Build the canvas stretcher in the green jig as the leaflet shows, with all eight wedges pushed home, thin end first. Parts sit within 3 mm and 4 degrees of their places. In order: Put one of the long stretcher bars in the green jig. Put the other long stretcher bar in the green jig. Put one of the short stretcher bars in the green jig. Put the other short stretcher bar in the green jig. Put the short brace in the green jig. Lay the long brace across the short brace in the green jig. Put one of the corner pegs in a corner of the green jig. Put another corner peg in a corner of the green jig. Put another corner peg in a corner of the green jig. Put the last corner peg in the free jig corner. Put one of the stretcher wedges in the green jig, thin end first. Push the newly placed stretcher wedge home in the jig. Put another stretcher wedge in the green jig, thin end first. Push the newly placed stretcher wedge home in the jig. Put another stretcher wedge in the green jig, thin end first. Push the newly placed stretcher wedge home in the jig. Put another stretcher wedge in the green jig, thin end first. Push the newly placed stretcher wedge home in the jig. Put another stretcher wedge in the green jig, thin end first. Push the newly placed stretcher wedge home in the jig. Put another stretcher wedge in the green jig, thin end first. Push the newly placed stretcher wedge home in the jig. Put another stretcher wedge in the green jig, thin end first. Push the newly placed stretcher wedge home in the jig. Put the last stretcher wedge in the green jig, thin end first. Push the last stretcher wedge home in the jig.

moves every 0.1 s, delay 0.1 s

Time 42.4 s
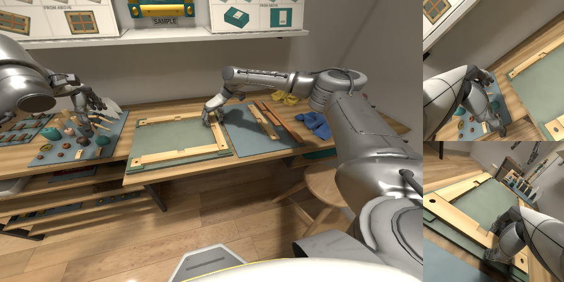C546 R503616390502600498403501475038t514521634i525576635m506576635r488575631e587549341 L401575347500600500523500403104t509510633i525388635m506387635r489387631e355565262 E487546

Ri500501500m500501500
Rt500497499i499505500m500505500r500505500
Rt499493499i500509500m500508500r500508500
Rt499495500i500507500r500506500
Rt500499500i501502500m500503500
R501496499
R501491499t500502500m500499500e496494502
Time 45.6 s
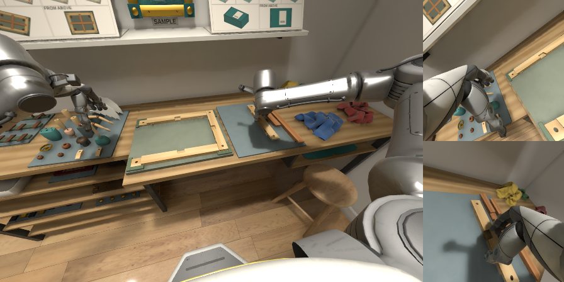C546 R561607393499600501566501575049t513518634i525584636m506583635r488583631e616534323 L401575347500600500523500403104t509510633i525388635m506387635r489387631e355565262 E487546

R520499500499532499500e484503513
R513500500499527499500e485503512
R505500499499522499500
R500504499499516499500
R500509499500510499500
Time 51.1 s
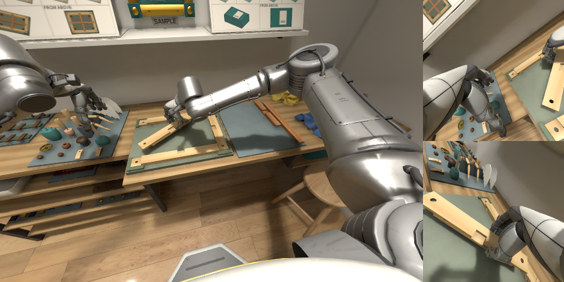C546 R455607376497600506420494559034t514525634i525575635m506575635r489574631e563536345 L401575347500600500523500403104t509510633i525388635m506387635r489387631e355565262 E487546

R445498492501468502500t504544481
R448497494501470503500t504544481
R450496494501472503500t504544481
R455498493501472502500t504544481
R468499493500475502500t504544481
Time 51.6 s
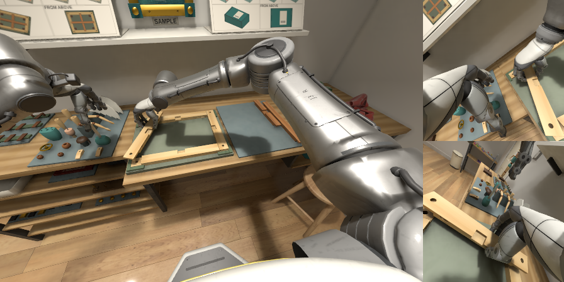C546 R426607372492600503401491507034t514525634i525575635m506575635r489574631e536536343 L401575347500600500523500403104t509510633i525388635m506387635r489387631e355565262 E487546

R482501495500480502500t503544481
R494506498501489501500t503544481
R500511498501496501500t503544481m500487496
R502508499500499501500t503544481i497475492
Rt503544481
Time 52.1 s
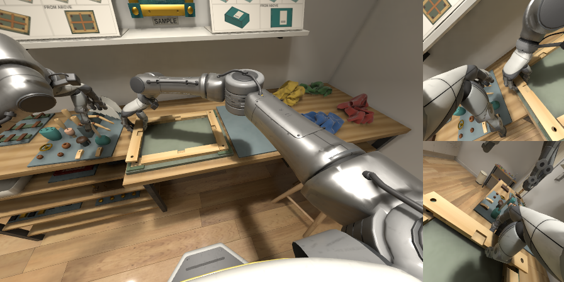C546 R416610370489599501403490478034t514525634i525575635m507575635r489574631e524550340 L401575347500600500523500403104t509510633i525388635m506387635r489387631e356565262 E487546

Rt503544481
Rt503544481
Rt503544481
Rt503544481
R502498499t503544481
R503498499t503544481
Rt503544481
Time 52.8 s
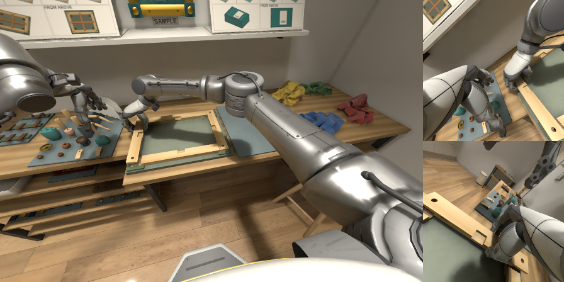C546 R416611370489599500403489477034t514525634i524575635m507575635r489574632e524551340 L401575347500600500523500403104t509510633i525388635m506387635r489387631e355565262 E487546

Rt503544481m499486495
Rt503544481
Rt502544481m500486495
R500499499500499499500t502544481
R500501499499497498500t502544481
R500503498499496499500t502544481
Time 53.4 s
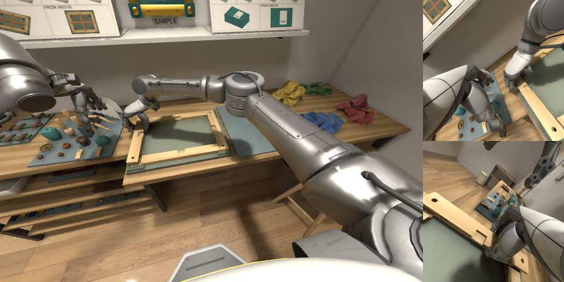C546 R416611370489599500403489477034t514525634i524575635m507575635r488574632e523551340 L401575347500600500523500403104t509510633i525388635m506387635r489387631e355565262 E487546

R501504498t502544481i499475491
R501503499500500500500t502544481
R502502499t502544481
R502502498t502544481
Rt502544481i497476492
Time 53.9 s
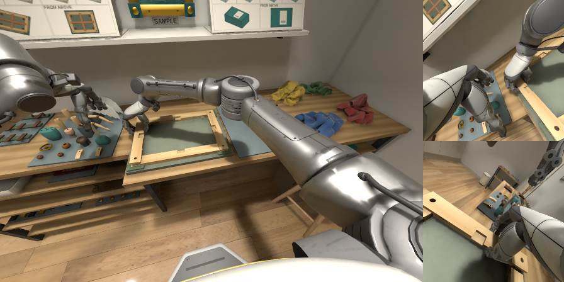C546 R416613370490600499404491474034t514525634i525575635m507575635r489575632e521553339 L401575347500600500523500403104t509510633i525388635m506387635r489387631e355565262 E487546

R502499497t502544481
R502498496t502544481r500491497
R502499497499500500500t502544481
R501501498498500500500t502544481
R501502499498500500500t502544481
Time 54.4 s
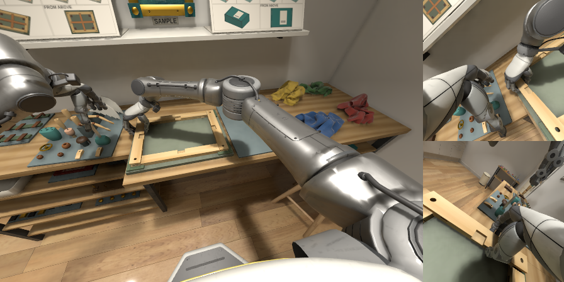C546 R416613370491600498404490474034t514525634i525575635m507575635r489575631e522553339 L401575347500600500523500403104t509510633i525388635m506387635r489387631e355565262 E487546

R503501499t502544481r500492498
R503501500500500497500t502544481
R501501499501500494500t502544481
R500501499502500493500t502544481
R500503499501500495500t502544481e484496492
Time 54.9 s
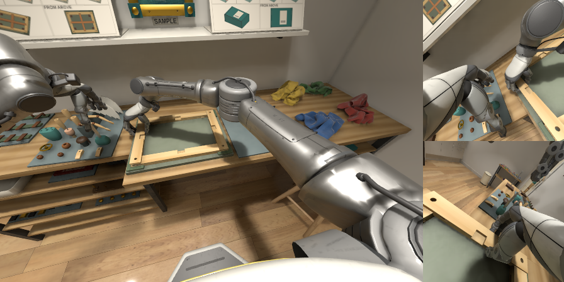C546 R416615370495600497404494474034t514525634i525575635m507575635r489575631e518554338 L401575347500600500523500403104t509510633i525388635m506387635r489387631e355565262 E487546

R500504499501500497500t502544481
R501506499501500497500t502544481
R501506499t502544481
Rt501544481
Rt501544481
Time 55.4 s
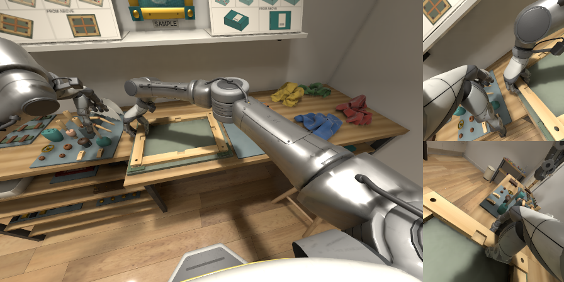C546 R416617371501600499403500474034t514525634i525575635m507575635r489574631e513553337 L401577347500600500523500403104t509510633i525388635m506387635r489387631e355566262 E487546

Rt501544481
Rt501544481
R502504499t501544481
R502501499t501544481
R501498499t501544481
R501496499t501544481
R502494499t501544481
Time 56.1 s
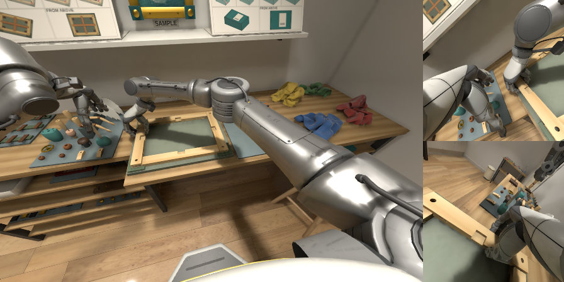C546 R416616370501600499403501474034t514525634i525575635m507575635r489574631e514553336 L401577347500600500523500403104t509510633i525388635m506387635r489387631e356566261 E487546

R502492498t501544481
R502492498t501544481
R502493499501501499500t501544481
R502495500501501503500t501544481
R502497500501501509500t501544481
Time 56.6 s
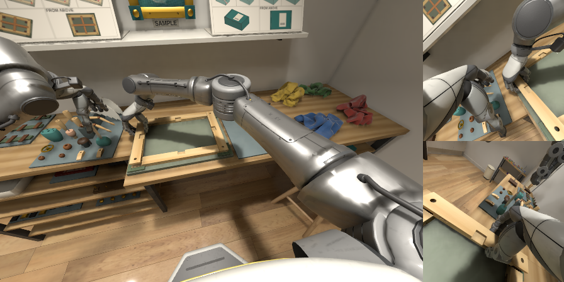C546 R416613370502600499403501475034t514525634i525575635m507575635r489574631e514551337 L401577347500600500523500403104t509510633i525388635m506387635r489387631e355566261 E487546

R503499500500500510500t501544481
R502499500500500506500t501544481
Rt501544481
Rt501544481
R502498498t501544481
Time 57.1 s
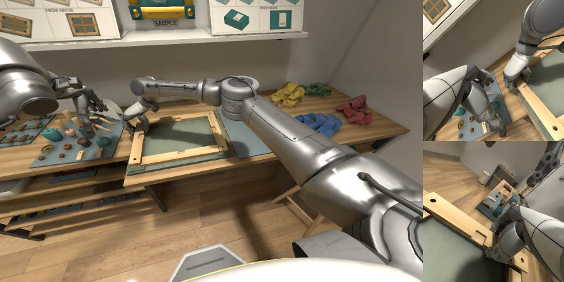C546 R416613371491600500404491475034t514525634i525575635m507575635r489574631e521553339 L401577347500600500523500403104t509510633i525388635m506387635r489387631e355566261 E487546

Rt501544481
R502498499499500500500t501544481
R502499498496500500500t501544481
R502501497493500500500t501544481
R502502497t501544481
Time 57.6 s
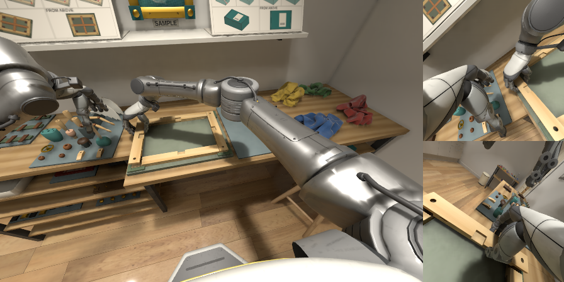C546 R416613370491600496403490476034t514525634i525575635m507575635r489574631e521554339 L401577347500600500523500403104t509510633i525388635m506387635r489387631e355566261 E487546

R502503497t501544481
R502503498t501544481
R502503499t501544481
R501501500t501544481
R501500501t500544481
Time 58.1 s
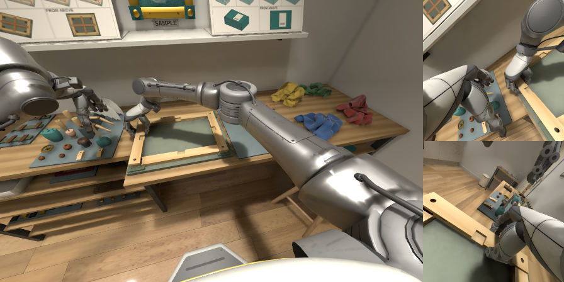C546 R416616370491599493403490476034t514525634i525575635m507575635r489574631e520556339 L401577347500600500523500403104t509510633i525388635m506387635r489387631e355566261 E487546

R501499501t500544481
R501498501t500544481
R501499500502500500500t500544481
R502500498503500500500t500544481
R503500498t500544481
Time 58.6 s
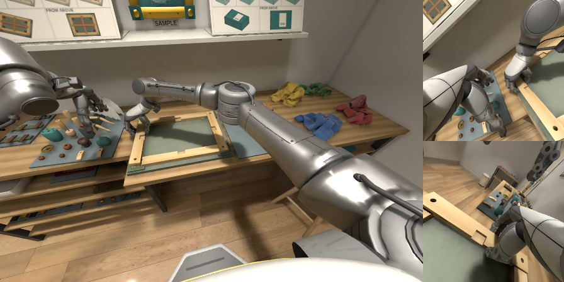C546 R416616371491599495403490476034t514525634i525575635m507575635r489574631e519556338 L401577347500600500523500403104t509510633i525388635m506387635r489387631e355566261 E487546

R504499498501500500500t500544481
R502500498501500496500t500544481e489496496
R501501498502500493500t500544481e483493493
R500501498501500494500t500544481
R500501498501500497500t500544481
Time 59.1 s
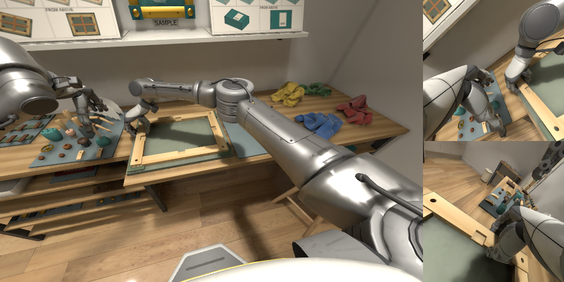C546 R417617370498600498403497475034t514525634i525575635m507575635r489575631e517554338 L401577347500600500523500403104t509510633i525388635m506387635r489387631e356566261 E487546

R501502498501500498500t500544481
R501501498501500498500t500544481
R501500498t500544481
Rt500544481
Rt500544481
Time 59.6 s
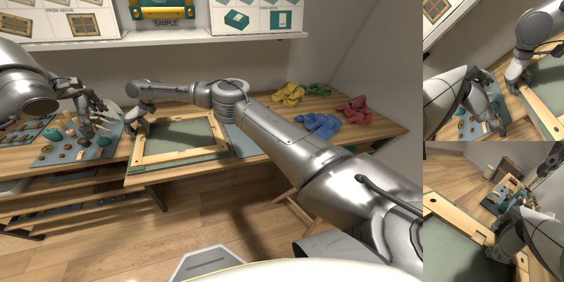C546 R416618370501600498403501475034t514525634i525575635m507575635r489575631e515554336 L401577347500600500523500403104t509510633i525388635m506387635r489387631e356566261 E487546

Rt500544481
Rt499532489i499483495m499490497r500494498
Rt499510498i500495499m500497499r500498500
Rt500499500i500501500m500501500r500501500
hold
Ri500501500m500501500r500501500
Rt500501500i500501500m500501500r500501500
Rt500498500i500503500m500503500r500503500
Rt499494500i500507500m500506500r500506500
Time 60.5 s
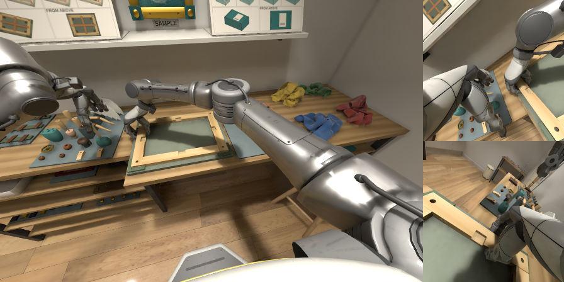C546 R416618370501600498403501475039t514522634i525577636m507577635r488576632e515554336 L401577347500600500523500403104t509510633i525388635m506387635r489387631e355566261 E487546

Rm500507500r500507500
Rt500497500i500503500m500504500
R501498499t500501500m500501500
R501493499
R502486499
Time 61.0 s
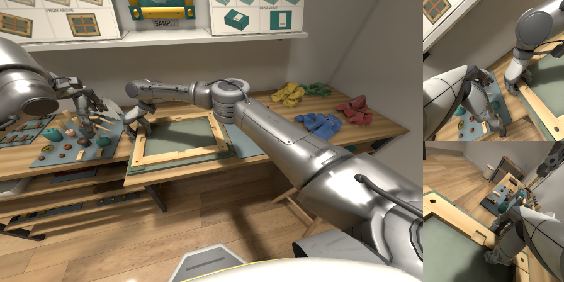C546 R416618370501600498403501475050t513517634i525584636m507584635r488584632e514554336 L401577347500600500523500403104t509510633i525388635m506387635r489387631e355566261 E487546

R504480499500501500500
R510478501500504500500
R524482505500512500500e531479513
R540488510500521500500
R554494513500527500500
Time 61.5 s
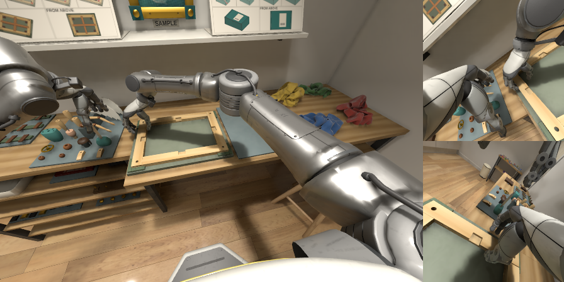C546 R420610371501600499401501483049t513518634i525583636m507584635r488584632e522547340 L401577347500600500523500403104t509510633i525388635m506387635r489387631e356566261 E487546

R561497514500531500500
R563499514500532500500
R563499513499533500500
R562500513499533500500
R562500514500533500500
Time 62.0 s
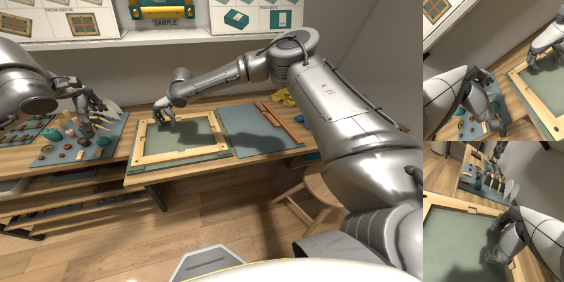C546 R450608379500600499407501537049t513518634i525583636m507584635r488584632e553528344 L401577347500600500523500403104t509510633i525388635m506387635r489387631e355566261 E487546

R563500515500533500500
R563500516500533500500e544504494
R562500516500533500500
R561499515500533499500
R561499515500533499500e528502492
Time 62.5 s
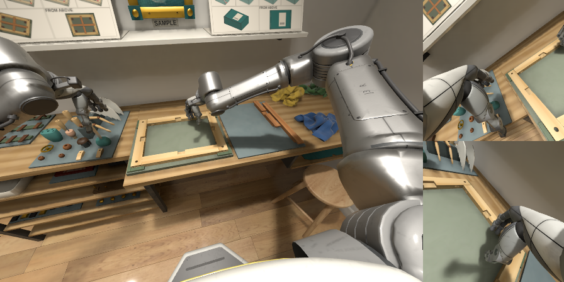C546 R482608387499600499444500583049t513518634i525583636m507584635r488584632e579529341 L401577347500600500523500403104t509510633i525388635m506387635r489387631e355566261 E487546

R562499516500533499500e526499491
R562500516500533499500e523498491
R562500516500533499500e519499492
R561499516499533499500e515499493
R562499516499533499500e514500493
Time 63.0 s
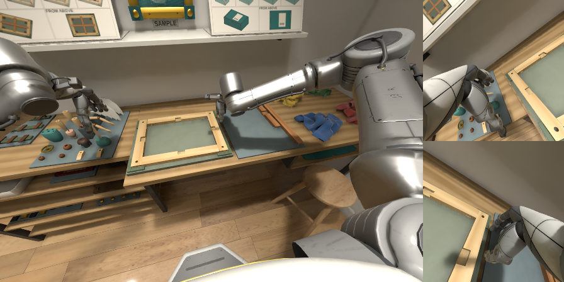C546 R514609396498600500500500600049t513518634i525583636m507584635r488584632e594529335 L401577347500600500523500403104t509510633i525388635m506387635r489387631e355566261 E487546

R562499516500533499500e511499494
R562499516500533498500
R562499516499533498500
R561500516499533499500
R561499516500533499500e501503500
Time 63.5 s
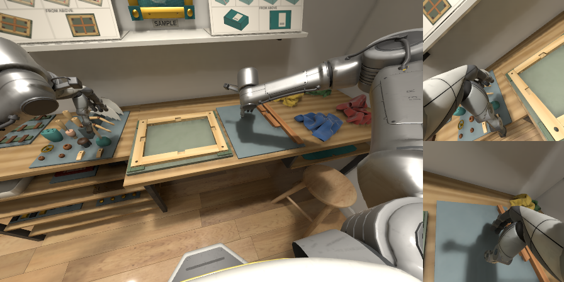C546 R547609404499600500556500583049t513518634i525583636m507584635r488584632e601528331 L401577347500600500523500403104t509510633i525388635m506387635r489387631e355566261 E487546

R559499515500532499500e498503502
R554498514500530499500e496503503
R546499511499527499500
R532500508499523499500
R517502504500518499500
